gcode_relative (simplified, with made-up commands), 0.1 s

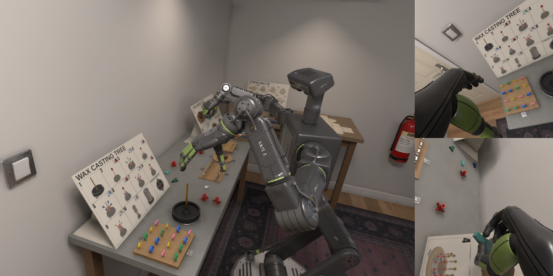R 496 -508 200, 20 -16 -97, 67 74 1, 4, tips 18 32 107, 18 60 108, 7 44 68, -10 41 60, -22 40 54. L 429 392 359, 1 0 -100, -100 -1 -1, 96, tips 15 12 123, 21 -106 124, 4 -106 125, -13 -107 122, -28 -104 102. Base. Camera 377 1045 736, 7 -91 -40, -99 -10 7

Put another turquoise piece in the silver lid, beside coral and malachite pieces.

T1 G91 G1 X-0.8 Y-1.0 Z-0.2 A0.1 B-0.1 C0.0 S0.5
T1 M100 (thumb) -0.9 1.3 -0.3
T1 M100 (middle) 0.0 -0.3 -1.4
T1 M100 (ring) -0.5 0.5 -1.1
T2 G91 G1 X-0.9 Y-1.2 Z0.6 A0.1 B-0.1 C0.0 S96.0
M100 (base) -0.8 0.0 -3.4
